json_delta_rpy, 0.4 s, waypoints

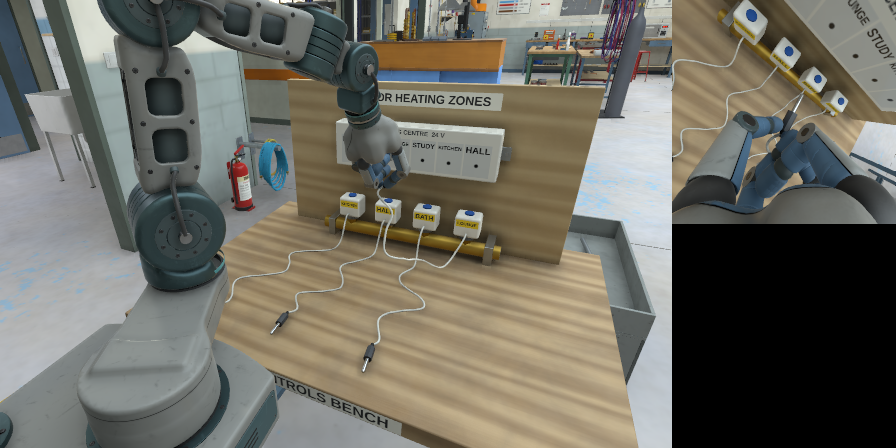R 574 -130 233, 45 -12 -88, -21 -98 3, 3, tips 0 -15 158, -23 0 96, 0 7 152, 16 0 128. Base. Camera -157 -320 516, 83 34 -45, 37 -93 -3

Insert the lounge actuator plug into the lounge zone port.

{"arm": {"position": {"x": 45.8, "y": 13.0, "z": 7.8}, "rotation": {"roll": 1.6, "pitch": -0.5, "yaw": -3.3}, "grip": 0.00, "thumb": {"thumb_x": 0.0, "thumb_y": 13.4, "thumb_z": -7.1}, "index": {"index_x": -1.0, "index_y": 0.0, "index_z": 1.6}, "middle": {"middle_x": 0.0, "middle_y": -19.7, "middle_z": -14.4}, "ring": {"ring_x": 2.1, "ring_y": 0.0, "ring_z": -2.3}}}
